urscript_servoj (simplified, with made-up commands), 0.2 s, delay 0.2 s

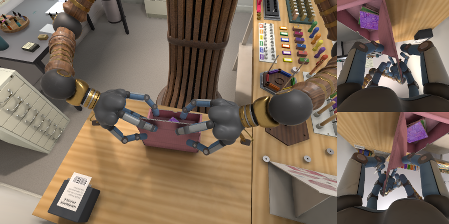R joints 56 50 -83 102 94 -74 -115, 625 -54 215, -8 78 -62, -86 26 43, 66, tips 0 -42 178, 45 2 179, -1 43 179, -42 -1 179. L joints 66 52 -92 111 90 -64 -104, 613 79 215, 7 -78 -62, 80 42 -43, 66, tips 0 43 179, 45 -3 180, 0 -43 179, -43 1 178. Torso joints 431. Base. Camera 863 107 728, -50 -18 -85, -26 96 -5
right: servoj([0.9824, 0.8698, -1.4496, 1.7880, 1.6422, -1.2939, -2.0003])
right: rq_move(169)
right: set_thumb([0.000, -0.042, 0.178])
right: set_index([0.045, 0.002, 0.179])
right: set_middle([-0.001, 0.043, 0.179])
right: set_ring([-0.042, -0.001, 0.179])
left: servoj([1.1529, 0.9150, -1.5991, 1.9421, 1.5726, -1.1164, -1.8211])
left: rq_move(169)
left: set_thumb([0.000, 0.043, 0.179])
left: set_index([0.045, -0.003, 0.180])
left: set_middle([0.000, -0.043, 0.179])
left: set_ring([-0.043, 0.001, 0.178])
set_torso([0.431])
set_base([0.000, 0.000, 0.0000])

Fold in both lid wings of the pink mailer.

right: servoj([0.9758, 0.8606, -1.4464, 1.7896, 1.6405, -1.2873, -2.0643])
right: rq_move(168)
right: set_index([0.040, 0.000, 0.178])
right: set_middle([0.000, 0.043, 0.179])
right: set_ring([-0.043, 0.001, 0.179])
left: servoj([1.1438, 0.9119, -1.5975, 1.9439, 1.5699, -1.1094, -1.8838])
left: set_thumb([0.000, 0.043, 0.180])
left: set_index([0.040, -0.001, 0.178])
left: set_middle([-0.001, -0.043, 0.179])
set_base([0.000, 0.000, -0.0002])
